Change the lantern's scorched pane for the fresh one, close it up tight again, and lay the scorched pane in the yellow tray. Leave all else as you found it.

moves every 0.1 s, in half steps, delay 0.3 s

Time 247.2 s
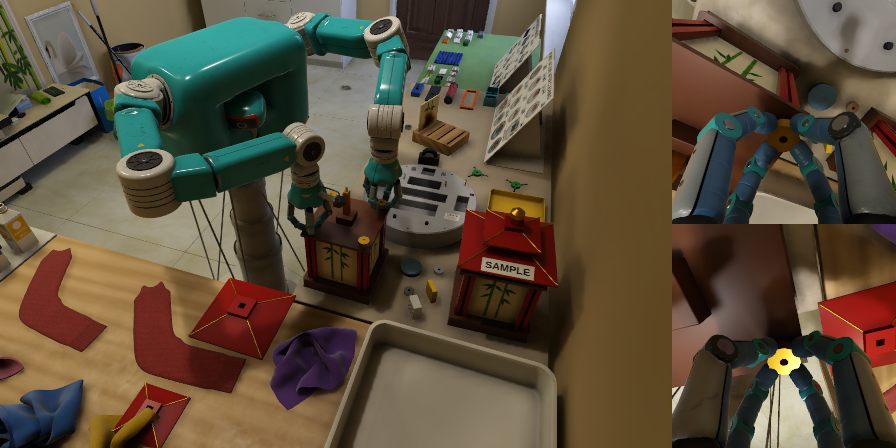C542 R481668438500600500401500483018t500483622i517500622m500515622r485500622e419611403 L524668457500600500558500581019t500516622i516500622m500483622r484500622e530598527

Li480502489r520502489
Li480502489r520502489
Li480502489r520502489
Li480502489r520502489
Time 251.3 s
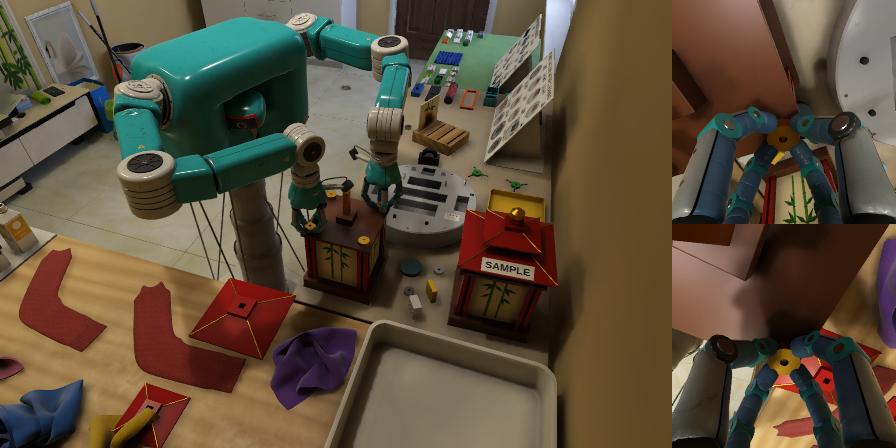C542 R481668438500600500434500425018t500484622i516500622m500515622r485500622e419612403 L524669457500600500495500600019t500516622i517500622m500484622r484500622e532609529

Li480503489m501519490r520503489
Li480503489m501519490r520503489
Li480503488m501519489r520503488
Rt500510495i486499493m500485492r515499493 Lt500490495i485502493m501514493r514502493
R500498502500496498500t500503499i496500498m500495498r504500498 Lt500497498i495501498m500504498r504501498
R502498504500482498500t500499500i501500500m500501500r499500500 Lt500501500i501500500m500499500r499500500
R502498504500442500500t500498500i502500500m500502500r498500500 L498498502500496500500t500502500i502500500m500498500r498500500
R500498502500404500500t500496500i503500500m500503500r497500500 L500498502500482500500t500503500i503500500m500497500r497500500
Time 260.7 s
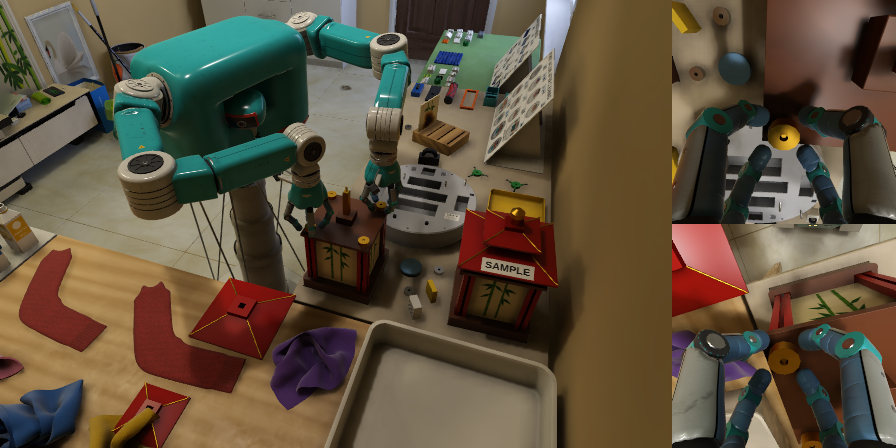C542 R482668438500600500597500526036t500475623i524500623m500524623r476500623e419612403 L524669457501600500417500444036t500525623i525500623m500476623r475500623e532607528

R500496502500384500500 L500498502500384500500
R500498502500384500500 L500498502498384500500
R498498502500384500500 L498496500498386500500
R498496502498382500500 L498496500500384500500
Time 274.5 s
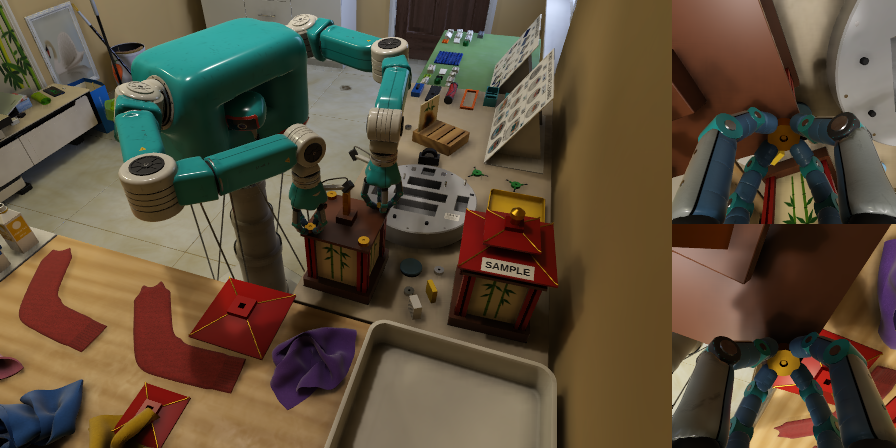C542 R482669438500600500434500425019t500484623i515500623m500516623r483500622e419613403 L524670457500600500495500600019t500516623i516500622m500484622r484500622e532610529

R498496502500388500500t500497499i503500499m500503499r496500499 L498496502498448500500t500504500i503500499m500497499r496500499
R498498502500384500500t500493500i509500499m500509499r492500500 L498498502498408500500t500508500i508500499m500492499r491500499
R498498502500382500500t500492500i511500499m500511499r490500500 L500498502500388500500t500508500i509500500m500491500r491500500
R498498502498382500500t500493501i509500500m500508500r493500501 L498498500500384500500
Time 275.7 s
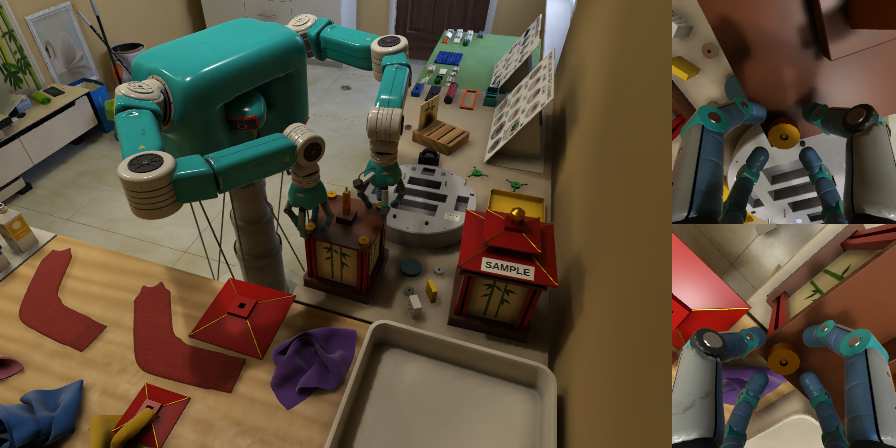C542 R481669438500600500598500483043t500472623i529500623m500528623r472500623e419612403 L524669457500600499401500484042t500528623i528500623m500472623r472500623e532608529

R498496500500384500500 L498496500498384500500
R498498500500384500500 L498498500500384502500
R500498500498384500500e500494500 L500496500500384502500
R500498502498382500500 L500496502500382500500
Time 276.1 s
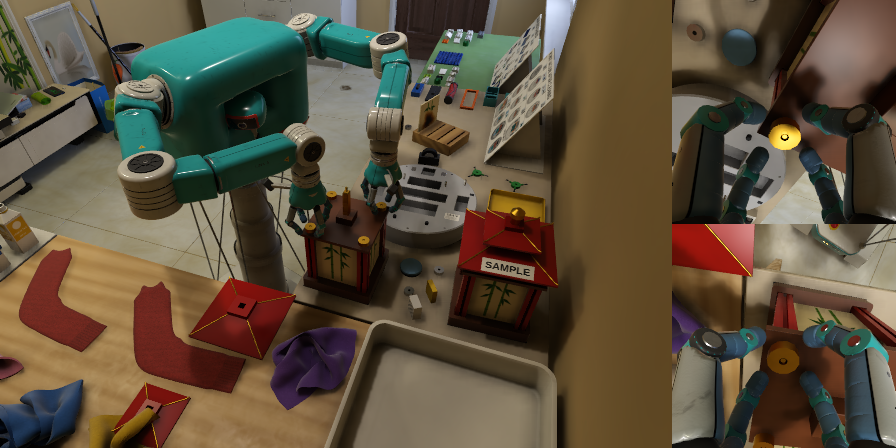C542 R482669438500600500576500564043t500472623i529500623m500528623r472500623e419612403 L524669457501600500449500414042t500528623i528500623m500472623r472500623e532606528

R498496502498384500500 L498498502498384500500
R498498502500384500500 L498498502498384500500
R500496500500382500500 L500496502500382500500
R500496502500382500500 L500496502500382500500
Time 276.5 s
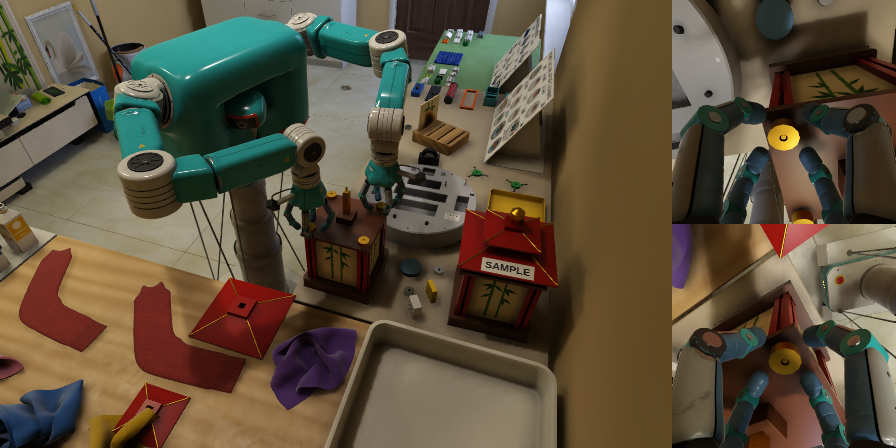C542 R482669438500600500500500600043t500472623i529500623m500528623r472500623e419612403 L524669457500600500533500406042t500528623i528500623m500472623r472500623e531605528

R498498502498384500500 L498496502500384500500
R498498502498384500500 L498496502498384500500
R498496502500384500500e500494500 L498498502498384500500
R498496502500392500500 L498498502500384502500
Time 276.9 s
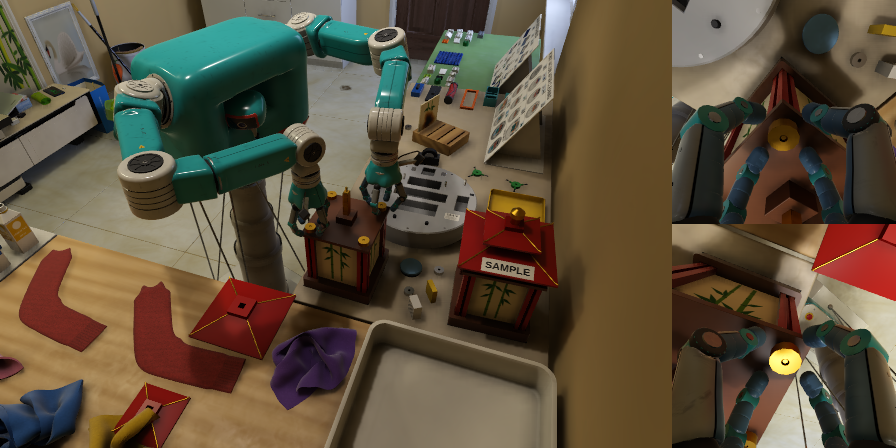C542 R482669438500600500423500564043t500472623i529500623m500528623r472500623e419612403 L524670457500600500594500465042t500528623i528500623m500472623r472500623e531604528

R500496500498432500500 L498496500500384502500
L498496500500392500500
R498498502500496500500 L498496502500432500500
R498498502
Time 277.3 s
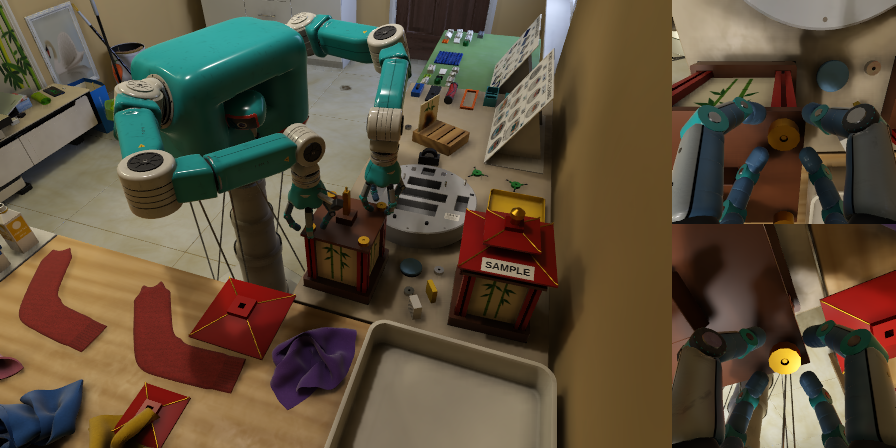C542 R482669438500600500401500485043t500472623i529500623m500528623r472500623e419612403 L524670457500600500587500549042t500528623i528500623m500472623r472500623e531602528

L500498502500496500500
hold
Rt500504500i496500500m500496500r504500500 Lt500496500i497500500m500503500r503500500
Rt500512500i489500500m500488500r512500500 L498496502500504500500t500489500i489500500m500511500r511500500
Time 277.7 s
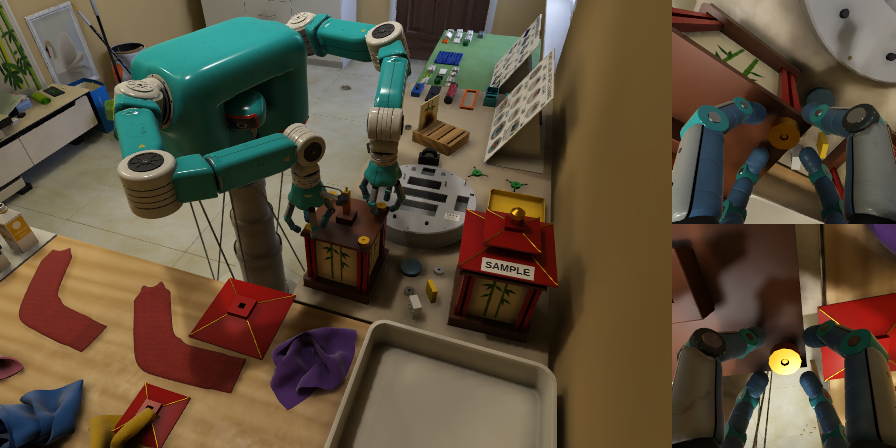C542 R482669438500600500404500474043t500472623i529500623m500528623r472500623e419612403 L524669457500600500551500586042t500528623i528500623m500472623r472500623e530601528

Rt500512500i489500500m500488500r512500500 L498496502500506500500t500489500m500511500
Rt500511500i488500500m500488500r512500500 L500498502500508500500t500489500i489500500m500512500r511500500
Ri495500500m500494500r506500500 L500498502500516500500t500497499i495500498m500505498r505500498
R498498500500504500500t500500499i495500500m500499500r501500500 L498498500500554498500t500490495i486500493m500515492r514500493
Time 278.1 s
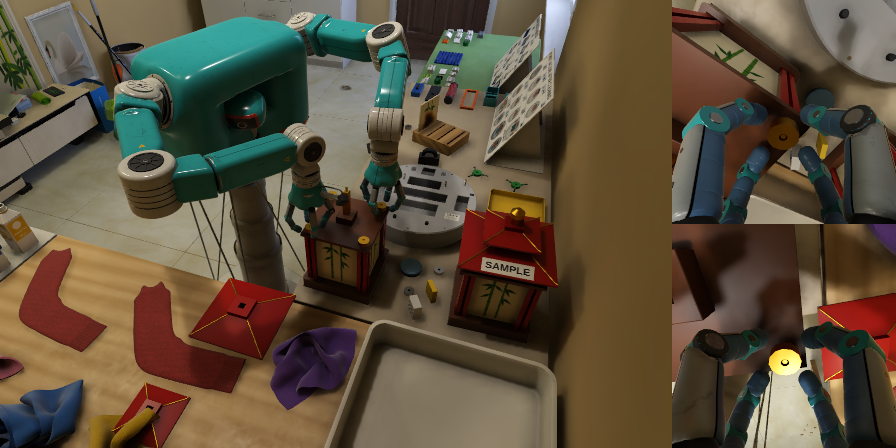C542 R482669438500600500403500474036t500476623i526500623m500525623r475500623e419612403 L524669457500600500552500586036t500524623i525500623m500475623r475500623e530601528

R498498500500506500500t500506497i493500497m500491496r509500496 L498498500500596498500t500483490i476500485m500525484r524500485
R498498502500508500500t500514492i481500489m500479488r521500488 L498496502500616500500t500480487i472500481m500529480r528500481
R498498502500516500500t500522487i472500481m500470480r530500479 L498496502500618500500i473500482m500528481r527500482
R498498502500554500500t500522486i471500479m500468478r531500477 L498496500500620500500t500481488
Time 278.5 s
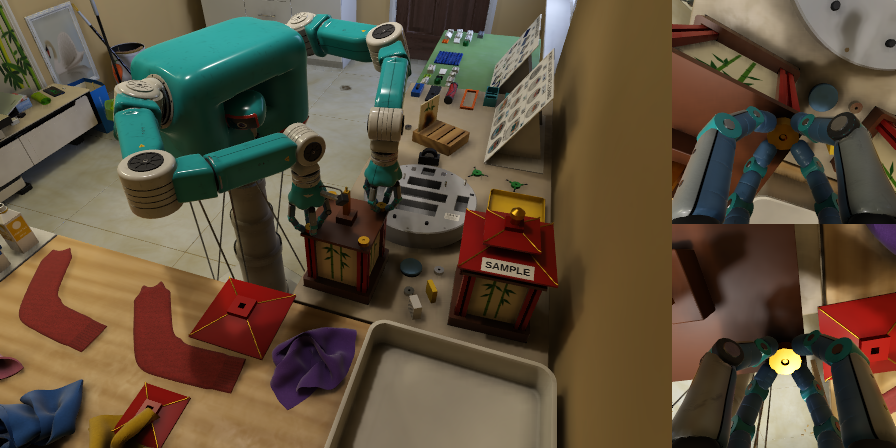C542 R482669438500600500403500475021t500484624i518500624m500518624r483500624e419612403 L524670457500600500568500573020t500516623i517500622m500483623r483500622e530601528

R498496502500596500500r531500478 L498494502500620500500
R498496500500616500500m500469479r530500479e500496500 L498494502500620498500
R498496502500620500500 L498496502500620498500
R498496502500618498500 L498496502500618498500
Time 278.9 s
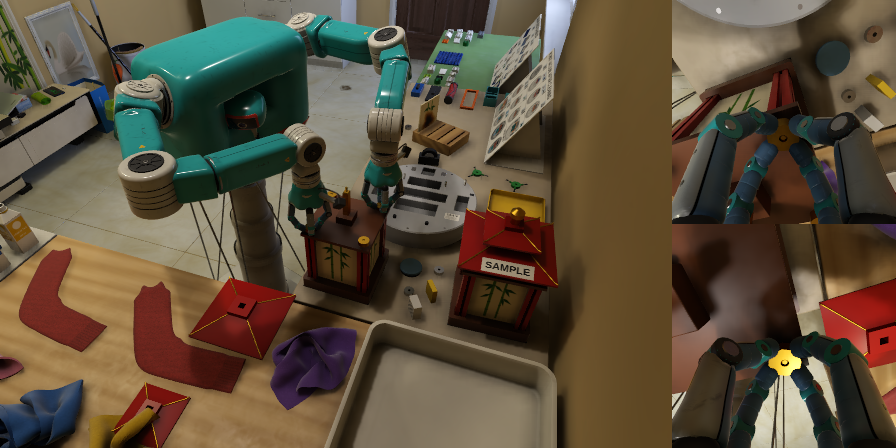C542 R482669438500600500400500495018t500485623i516500623m500516623r485500623e419612403 L524670457500600500600500495018t500515622i516500622m500484622r485500622e531604528

R498496502500618498500 L498494502500618498500
R498496502500620500500 L498494502502620500500
R498496502500620500500e500496500 L498496502502620500500
R498496502500618500500 L498496502500618498500
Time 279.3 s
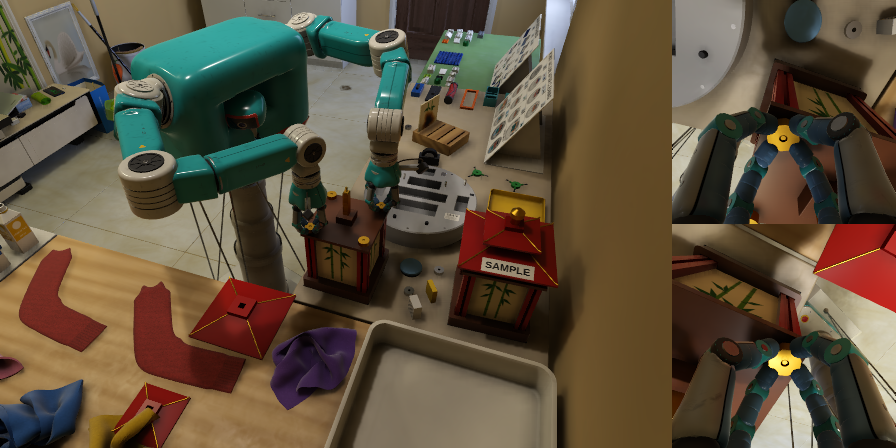C542 R482669438500600500432500574017t500485623i516500622m500516623r485500623e419612403 L524670457500600500558499419018t500515622i516500622m500484622r485500622e531605528

R498496502500620500500 L498494502500618500500
R498496502500620500500 L500494502500618500500
R498496502500620498500e500496500 L500496502500620500500
R500496502500618498500 L500496502500620498500
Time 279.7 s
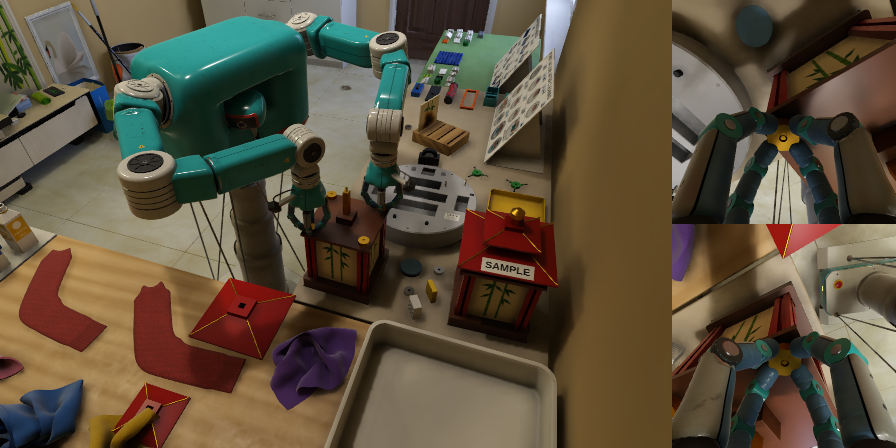C542 R481669438500600500515500599017t500485623i516500622m500516623r485500623e419612403 L524670457500600500473500404018t500515622i516500622m500484622r485500622e531606528

R500496502500618500500 L500494502500614498500
R500496502500620500500 L500496502500596500500
R500496502500620498500 L500496502500578500500
R500496502500618498500e500496500 L500494502500566500500
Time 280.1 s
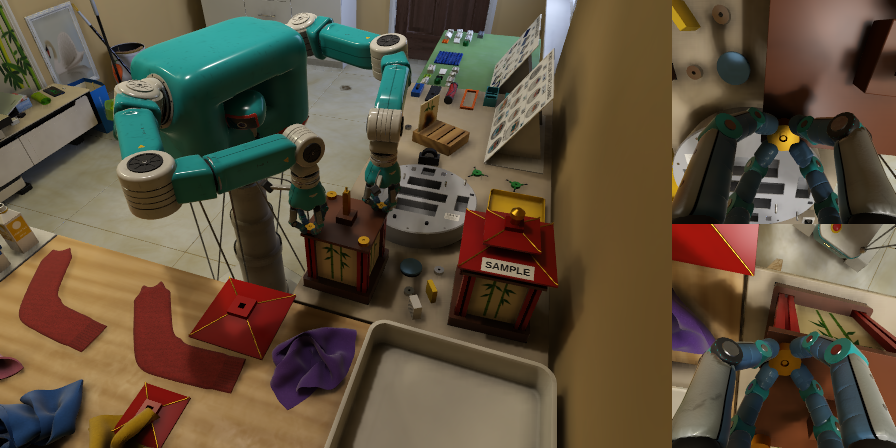C542 R481669438500600500586500550017t500485623i516500622m500516623r485500623e419612403 L524670457500600500408500460018t500515622i516500622m500484622r485500622e532608528

R500496502502616498500 L500496502500562500500
R500496502500598500500 L500496502500562498500
R500496502500576500500 L500496502500562498500
R500496502500566500500 L500496502500562500500
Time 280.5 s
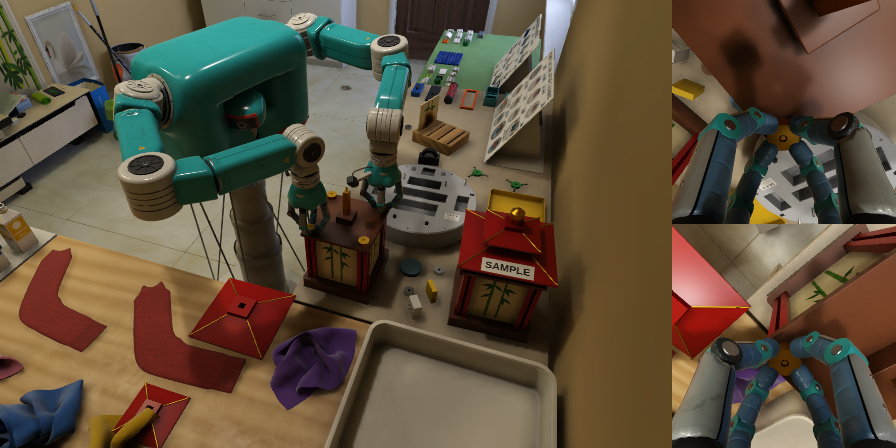C542 R481669438500600500594500465017t500485623i515500622m500516623r485500623e419612403 L524670457500600500402500521018t500515622i516500622m500484622r485500622e532608529

R500496502500560498500 L500496502500558500500
R500496502500544498500 L500496500500544500500
R500496502500528500500 L498496500500530498500
R500498502500500500500 L500498502500500500500
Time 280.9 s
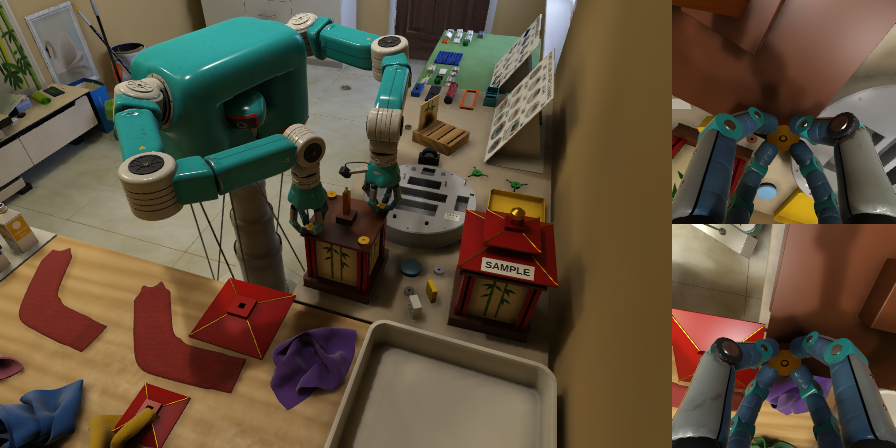C542 R481669438500600500555500416017t500485623i515500622m500516623r485500623e419613403 L524670457500600499422500563018t500515622i516500622m500484622r485500622e532609529

hold
hold
hold
hold
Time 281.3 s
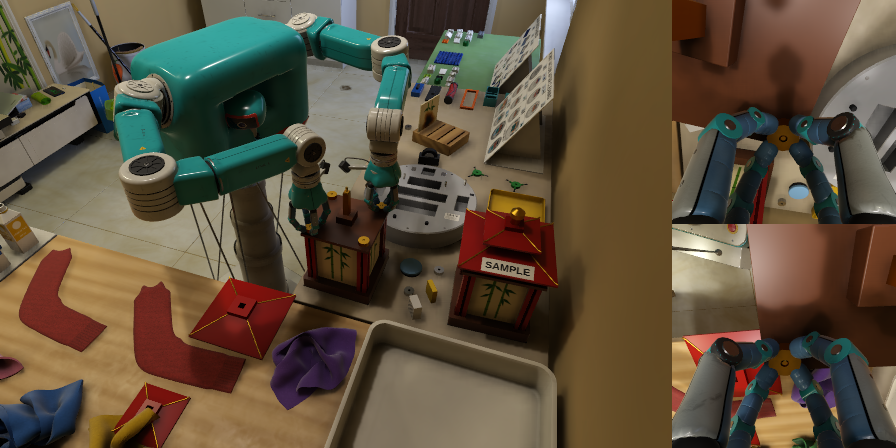C542 R481669438500600500537500407017t500485623i515500622m500516623r485500623e419613403 L524670457500600499435501576018t500515622i516500622m500484622r485500622e532609529

Lt500482489i474500483m500527482r525500484
L498496502500504500500t500491495i487500493m500514493r513500493
L498496502500506500500t500501500i500500501m500500501r500500501
L498496502500506500500t500502500i501500500m500499500r499500500
L498498502500510500500t500503500i502500500m500498500r498500500
L498498500500534500500t500503500i503500499m500497499r497500499
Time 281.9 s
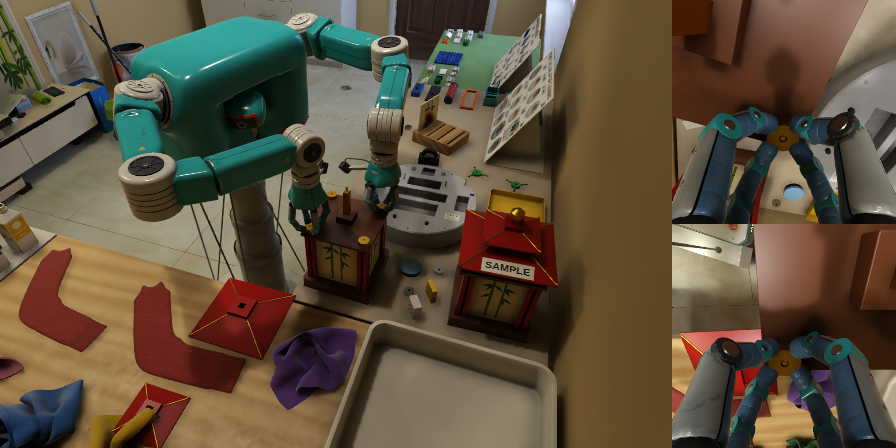C542 R481669438500600500539500408017t500485623i515500622m500516623r485500623e419613403 L524670457500600500434500575018t500515622i516500622m500483622r484500622e532609529

L498498500500552500500t500509501i509500500m500491500r491500500
L500496502500538500500t500509501i510500501m500490500r489500501
L500496502i508500501m500493501
Lr495500501
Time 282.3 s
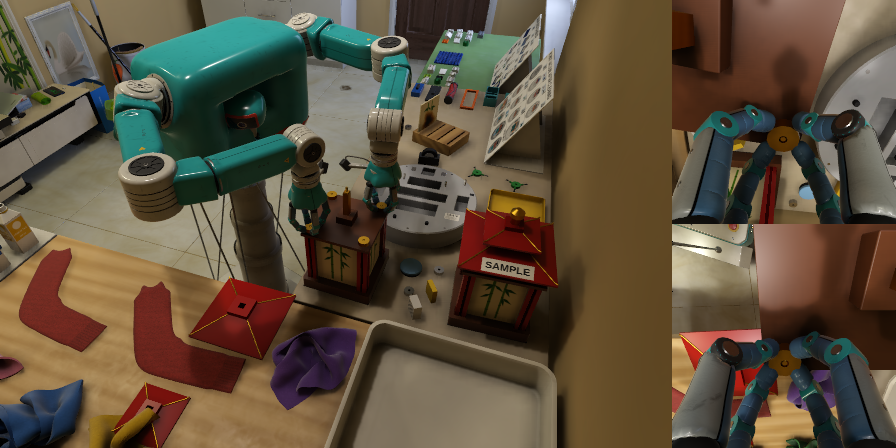C542 R481669438500600500539500408017t500485623i515500622m500516623r485500623e419613403 L524670457500600500448500586025t500519622i519500622m500480622r481500622e532609529

Rm499469479 Lt500502500r499500500
Rm499469479
R498496500500502500500m499469479
R498496500500506500500m499469478
R498496500500508500500m499469478
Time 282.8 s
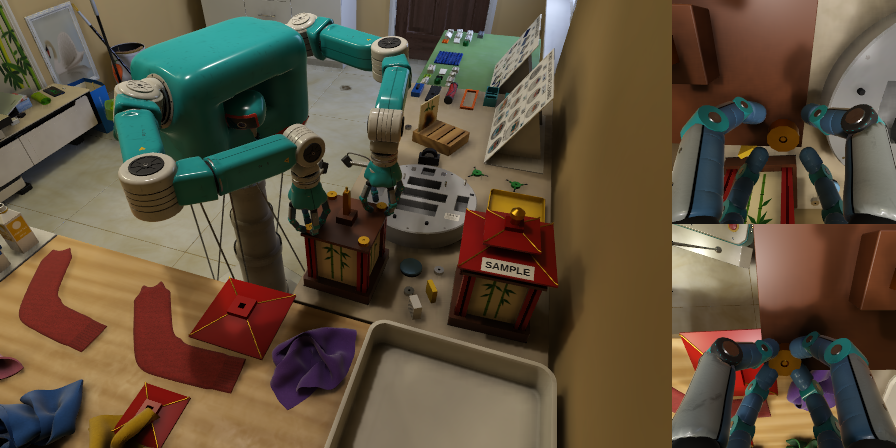C542 R481669438500600500539500408017t500485623i515500622m500516623r485500623e419613403 L524670457500600500458500591042t500527623i528500623m500472623r472500623e532609529

R498496500500512500500m499469478
R500496500500530500500m499469478
R500496500500548500500m499469478
R498496500500554500500m499469478
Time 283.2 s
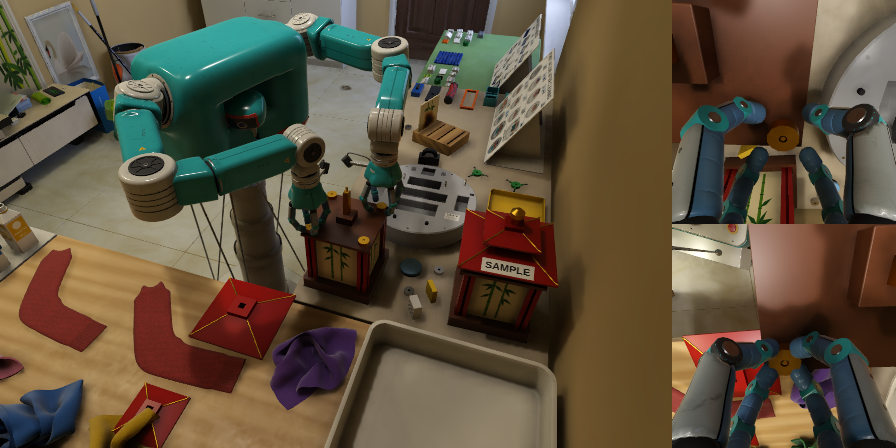C542 R481669438500600500535500406017t500485623i516500622m500516623r485500623e419613403 L524670457500600500458500591043t500528623i528500623m500472623r472500623e532609529

R498496500500556500500m499469478
R498496500500558500500m499469478
R498496500498556498500m499469478
R498496500498542500500m499469478
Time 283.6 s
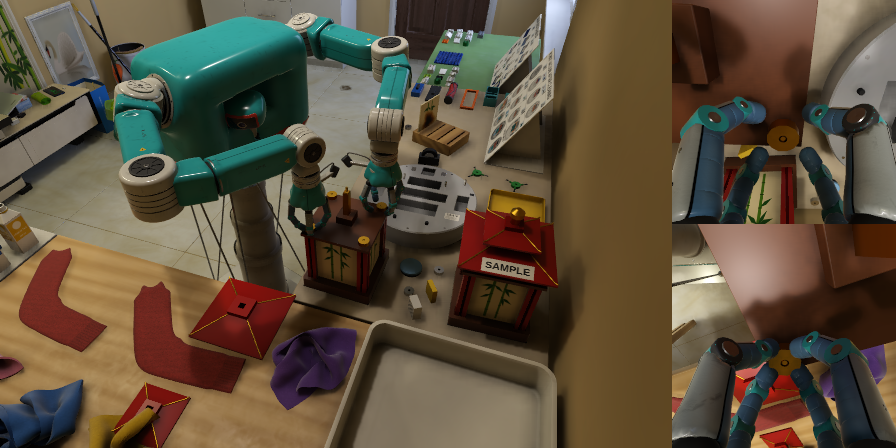C542 R481669438500600500502500400017t500485623i516500622m500516623r485500623e419614403 L524670457500600500458500591043t500528623i528500623m500472623r472500623e532609529

R498496500500528500500m499469478
R498498502500490500500m499469478r530499479
Ri472499480m498469478r530499479
Ri472499480m498469478r530499479
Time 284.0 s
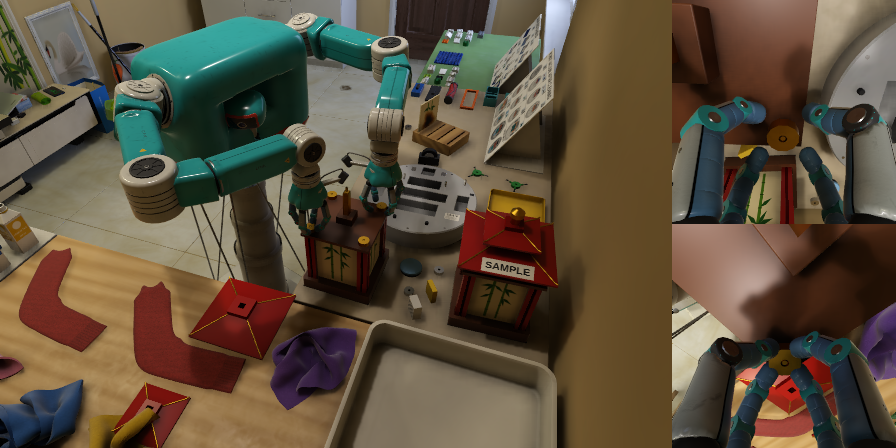C542 R482669438500600500468500405018t500485623i516500622m500516623r485500623e419614403 L524670457500600500458500591043t500528623i528500623m500472623r472500623e532609529

Ri472499480m498469478r530499479
Ri472499480m498469478r530499479
Rt500512494i483500491m499481490r518500490 L498492502
R498496500500496500500t500501499i498500499m500498499r502500499 L498484502
Rt500499500i501500500m500501500r499500500 L498472500500508500500
Rt500498500i502500500m500502500r498500500 L498462500500526500500
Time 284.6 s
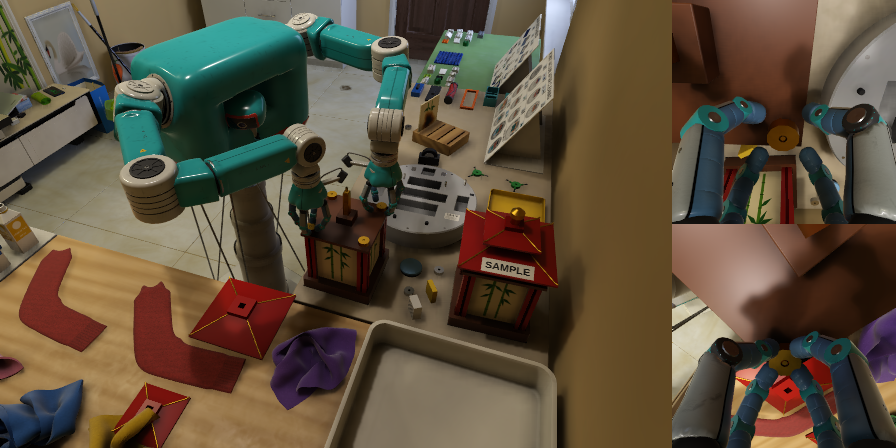C542 R482669438500600500474500403017t500485623i516500622m500516623r485500623e419614403 L524670457500600500458500591043t500528623i528500623m500472623r472500623e532609529

R498490502t500497500i503500500m500503500r497500500 L498462500500534500500
R498476502t500493500i507500500m500507500r493500500 L496472502500528500500
R492460498500488498500t500484500i516500500m500514500r485500500 L496482500500518500500
R479446487500464498500t500479500i521500500m500521500r479500500
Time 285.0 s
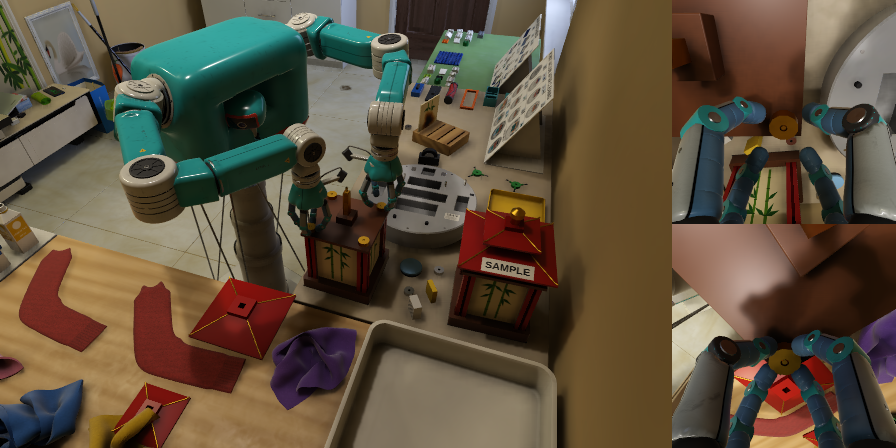C542 R481669438500600500476500403022t500483623i518500623m500518624r483500623e419614403 L524665457500600500466500594043t500528623i528500623m500472623r472500623e532607529

R455458472500446500500i517500500m500517500
R428490454500440500500
R409520443500438502500
R401532439500438500500
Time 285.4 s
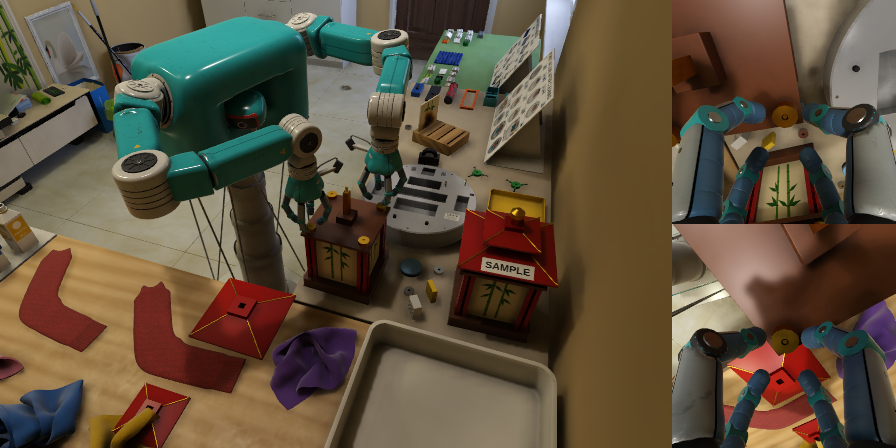C542 R479662437501600500488500401048t500469623i531500623m500530624r471500623e416610402 L524661457499600500481500598043t500528623i528500623m500472623r472500623e532605529

R405538441500438500500
R409546443498434500500
R419560448498432500500e408498505
R430580456500428502500
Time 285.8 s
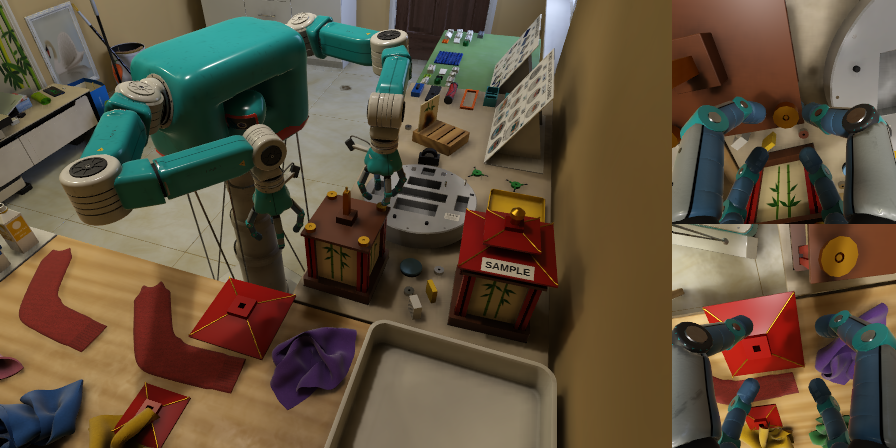C542 R462664425501600500533500406068t500460623i541500623m500540624r460500623e395610397 L523661456499600500480500598043t500528623i528500623m500472623r472500623e532605529

R450588469500430502500
R469588482500438500500
R484574491498454500500
R494550498498470500500
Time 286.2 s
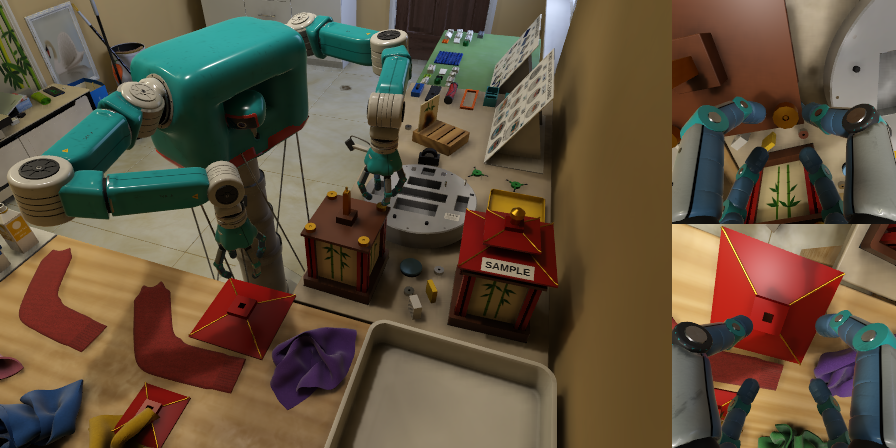C542 R444678414501600500575500434068t500460623i541500623m500541624r460500623e375611398 L523661457499600500480500598043t500528623i528500623m500472623r472500623e532605529

R498526502500484500500
R500508502500494500500
hold
hold
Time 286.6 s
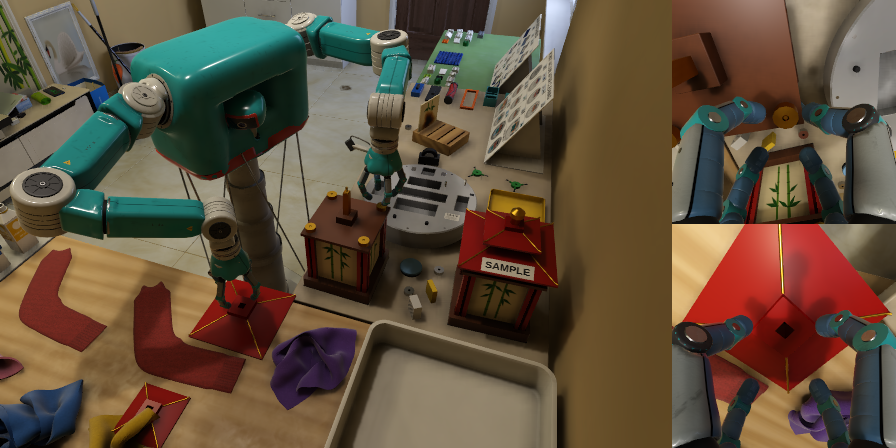C542 R440694412500600500593500464068t500460623i541500623m500541624r460500623e373618398 L524662457499600500480500598043t500528623i528500623m500472623r472500623e532605529

R498508502
R498520504
R498536504500498500500 L498496502
R500546502
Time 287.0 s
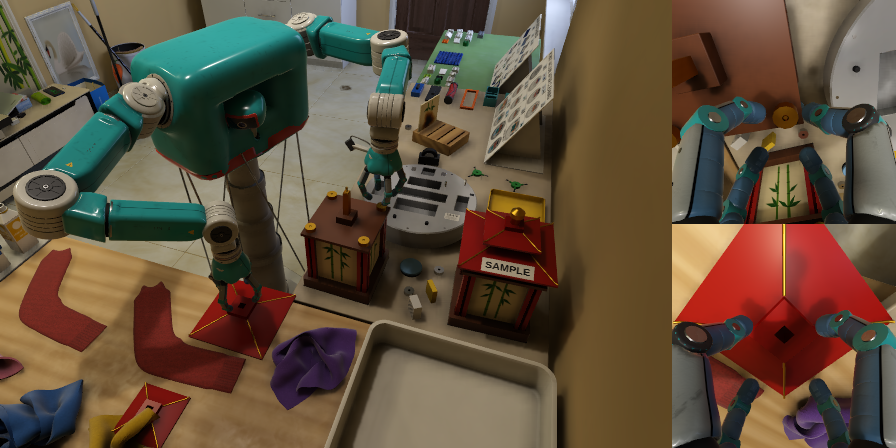C542 R440696412500600500594500467068t500460623i541500623m500541624r460500623e373618398 L524662457499600500480500598043t500528623i528500623m500472623r472500623e532605529

R500540502
R498526502
R498512502
hold
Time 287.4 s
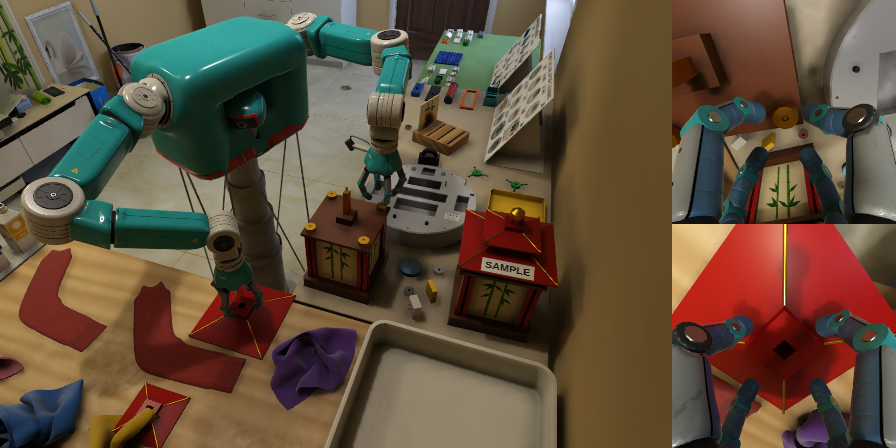C542 R440704412500600500595500468068t500460623i541500623m500541624r460500623e374623399 L523661457499600500480500598043t500528623i528500623m500472623r472500623e532605529

hold
hold
hold
hold
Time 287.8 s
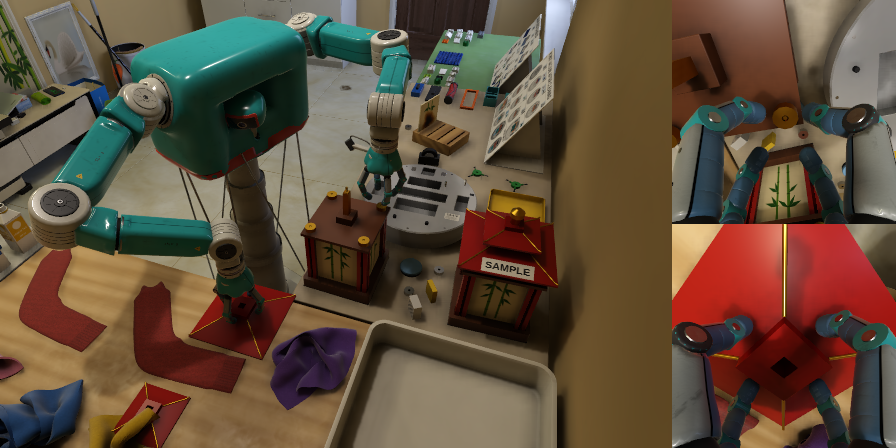C542 R440708412500600500595500468068t500460623i541500623m500541624r460500623e375626399 L523661457499600500480500598043t500528623i528500623m500472623r472500623e532605529

R500496498
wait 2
R500496502
hold
Rt500504500i496500500m500495500r504500500
Rt500505500i495500500r505500500
Rt500505500m500495500r505500500
Rt500505500i495500500m500494500r505500500
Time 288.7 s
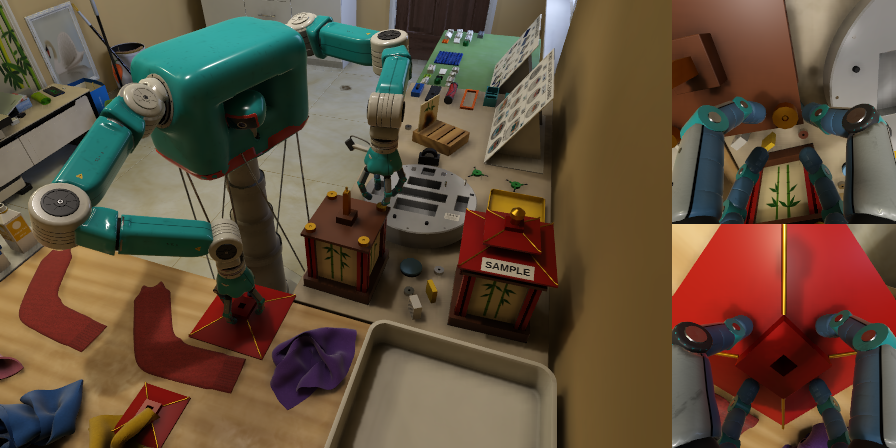C542 R440708412500600500595500468068t500460623i541500623m500541624r460500623e375626399 L523661457499600500480500598043t500528623i528500623m500472623r472500623e532605529

Rt500505500i495500500m500494500r505500500
Rt500505500i495500500m500494500r505500500
Rt500505500i495500500m500494500r506500500
Rt500501500i495500500m500494500r506500500
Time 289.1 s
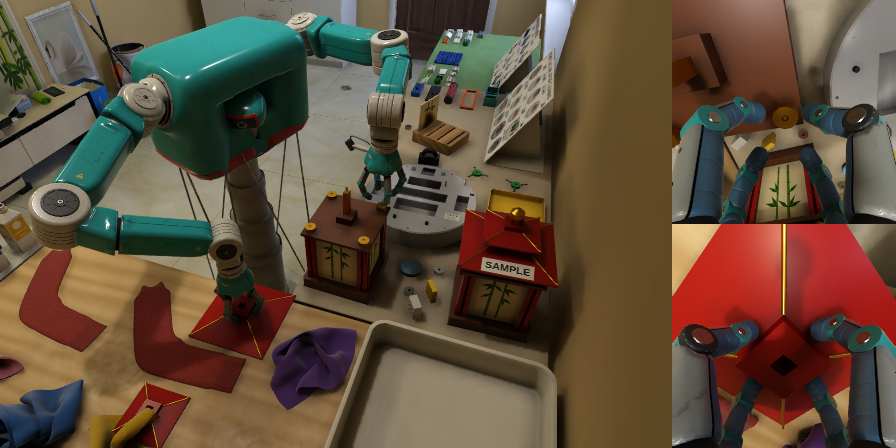C542 R440708412500600500595500468056t500466623i535500623m500535624r465500623e375626399 L523661457499600500480500598043t500528623i528500623m500472623r472500623e532605529

Ri495500500m500493499r501500500
Rt500506498i493500498m500491497r508500497
Rt500516495i481500493m500479492r521500492
Rt500524490i470500486m500469484r532500485
Rt500525489i468500484m500467483r533500483
R498494502t500524489i469500484 L500496502t500502500i502500500m500499500r498500500
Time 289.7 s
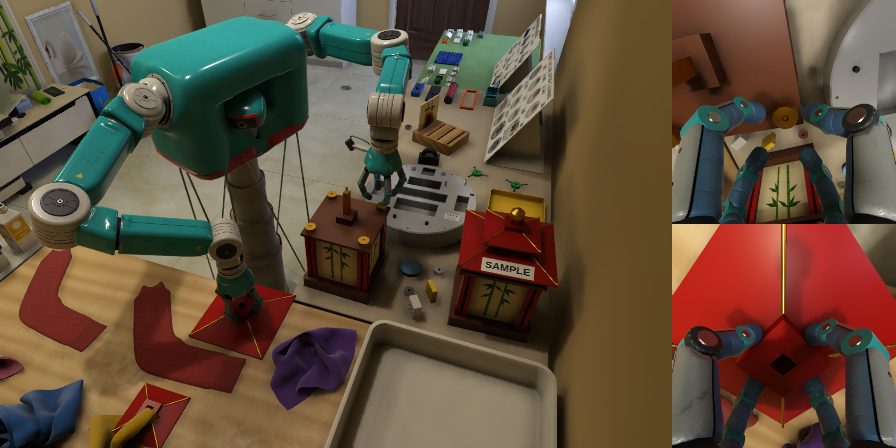C542 R440708412500600500595500468048t500469623i530500623m500530624r469500623e375625399 L523662457499600500480500598043t500528623i528500623m500472623r472500623e532605529

R498482502 L501500512500488500500
R500462500500496500500r532500484 L501504528500472500500
R502428500500484500500 L505510552500446500500m500499500
R504398502500470500500 L508516575500422500500
R510380507500462500500e496436498 L511520593500404500500
R515374511500458500500 L511522603500394500500
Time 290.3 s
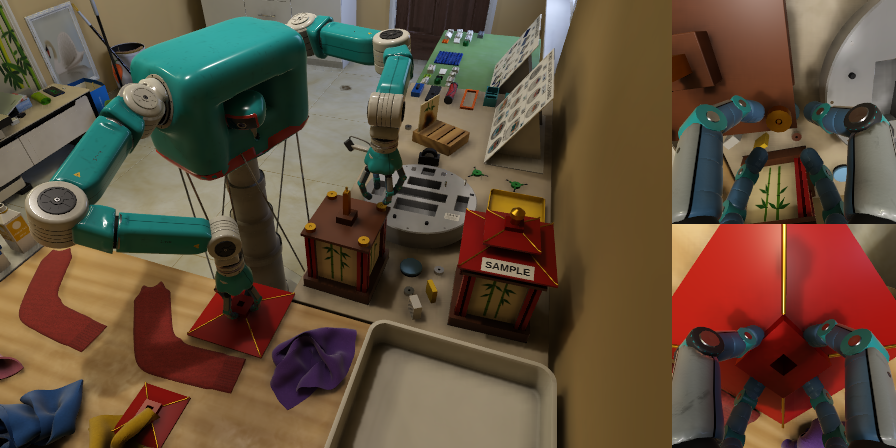C542 R440705412500600500595500469046t500470623i529500623m500530623r470500623e374624399 L524662459500600500471500596045t500530623i530500623m500471623r471500623e534605531

R525374515500456500500 L510524605500390500500
R533378520500454500500 L511526603500390502500
R545384528500452500500 L512526605500388502500
R556390533498452500500 L512524605500388500500
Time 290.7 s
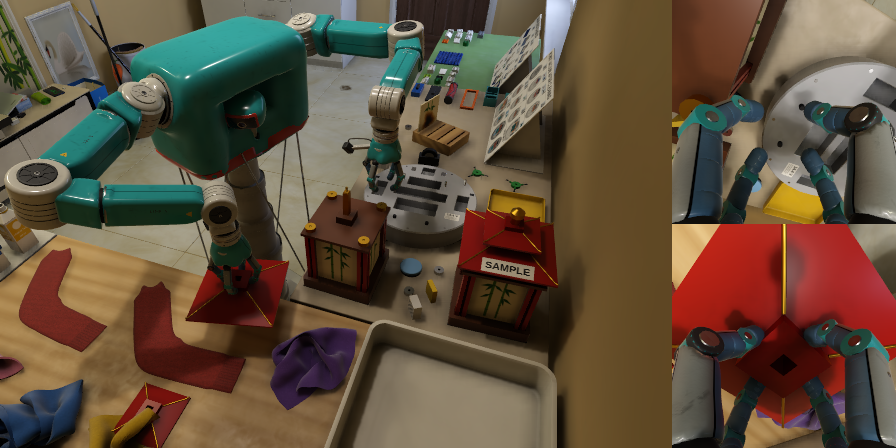C542 R442681413500600500600500495046t500470623i529500623m500530623r470500623e373611398 L526667478500600500417500556046t500530623i530500623m500470623r470500623e545605548

R568396540498452500500e584466500 L510524605500388500500
R576406544500452500500 L511524603500390502500
R583418551500452500500 L512524605500388502500
R589430553500454500500 L513524603502388500500e497498596
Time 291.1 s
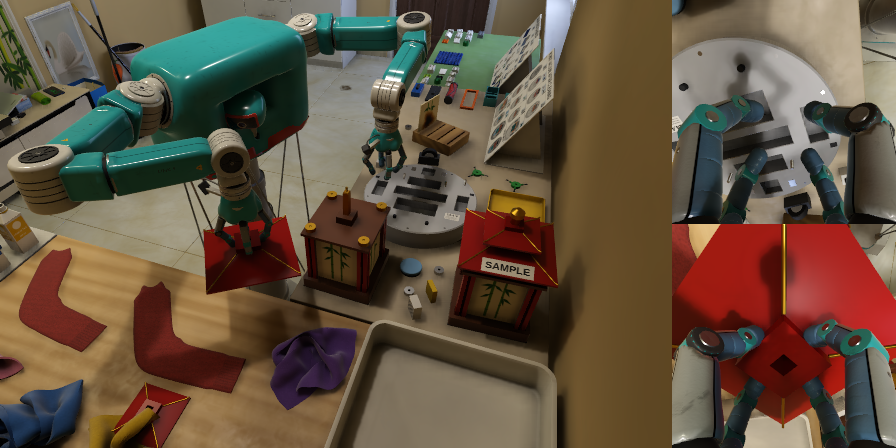C542 R452656418500600500595500530046t500471623i529500623m500530623r470500623e382603398 L529673500500600499403500477046t500530623i530500623m500470623r470500623e552606568

R595438557500456500500 L511526603502390500500e491494598
R599448559498458500500 L511526603500390500500e483496597
R603458562498460498500 L513524603500390500500
R601470561500460498500e601476559 L510524605500388500500
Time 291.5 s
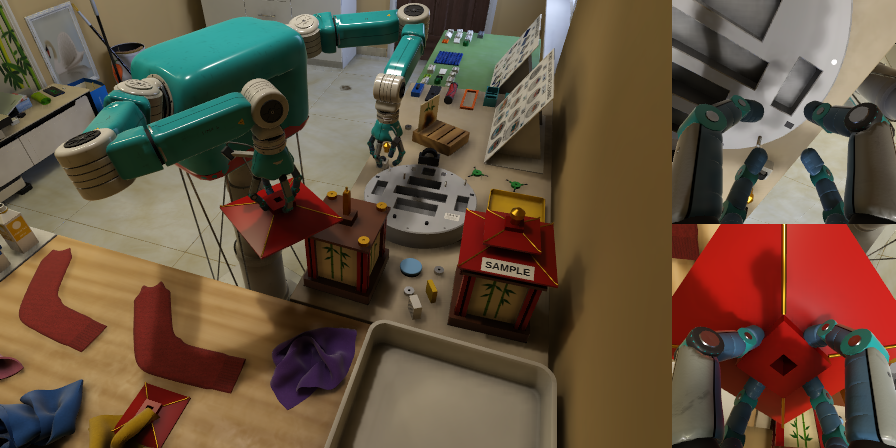C542 R470639428500600500578500562046t500471623i529500623m500530623r470500623e405598400 L532679523500600500452500412046t500530623i530500623m500470623r470500623e554607590

R589492553500460500500e581476558 L510524605500388500500
R572516542498462500500e565496550 L511524603500390500500
R541530524500472498500e535514524 L511524603500390500500
R514530509500484498500 L511524603500390500500
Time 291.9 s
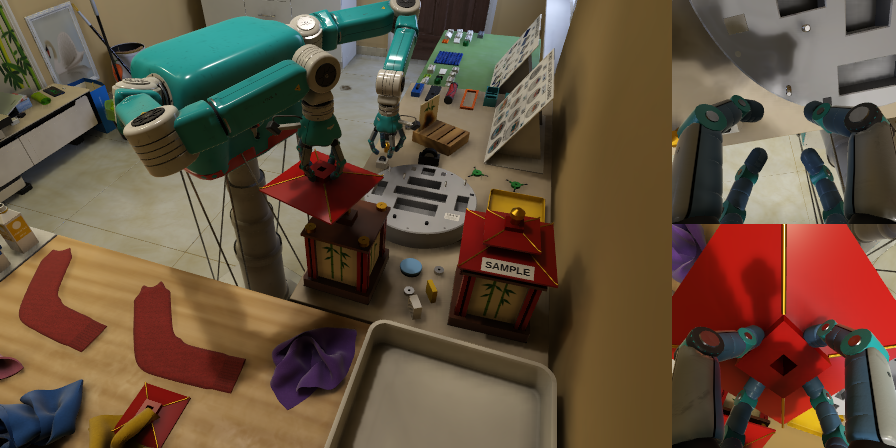C542 R492631441500600500555500584046t500471623i529500623m500530623r470500623e429593411 L535686545500600500532500405046t500530623i530500623m500470623r470500623e548606612

R498516500 L511524601500390500500
L511524603500392500500
L511522597500398500500
L510518583500412500500
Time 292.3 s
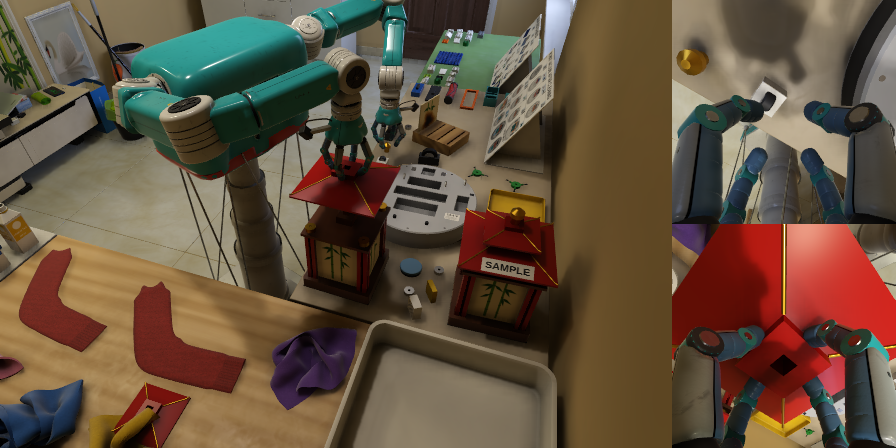C542 R503636447500600500536500593046t500471623i529500623m500530623r470500623e438594417 L538692568500600500592500460046t500530623i530500623m500470623r470500623e537601630

L507512558500436498500
L504506536500460498500
L503502518500482500500
L500498506
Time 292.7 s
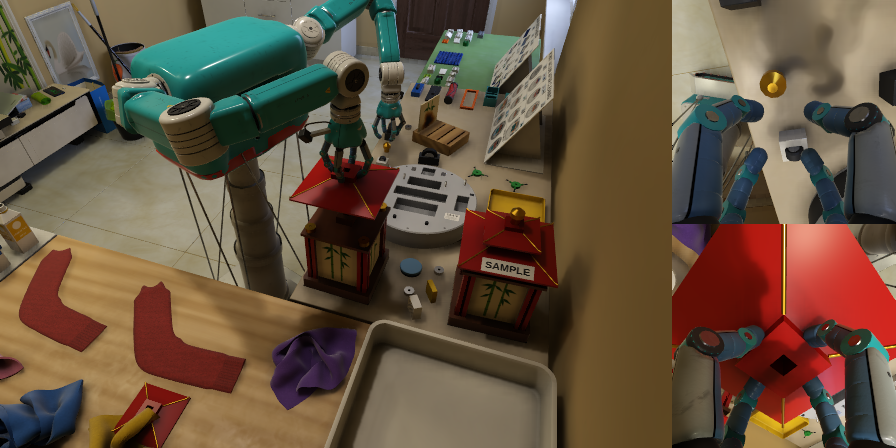C542 R503637447500600500536500593046t500471623i529500623m500530623r470500623e438595417 L541697588500600500594500534046t500530623i530500623m500470623r470500623e527595640

L498496500500500500500
hold
hold
hold
